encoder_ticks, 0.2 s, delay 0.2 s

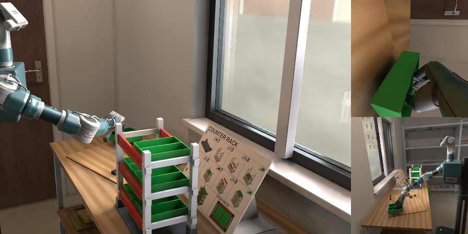R joints 60 -6 -87 60 87 -24 -93, 549 339 59, 63 44 -64, -56 83 1, 0, tips 15 38 124, 23 53 125, 6 52 125, -10 41 64, -21 39 58. Torso joints 685. Base. Camera 394 -1628 776, 21 93 -30, 98 -21 2
2732,1980,1060,2726,3038,1780,989,0,15,38,124,23,53,125,6,52,125,-10,41,64,-21,39,58,685,0,0,2048

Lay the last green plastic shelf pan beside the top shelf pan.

2749,1987,1058,2747,3021,1773,1025,0,17,53,119,22,45,123,6,45,122,-10,41,61,-20,40,55,685,0,0,2048
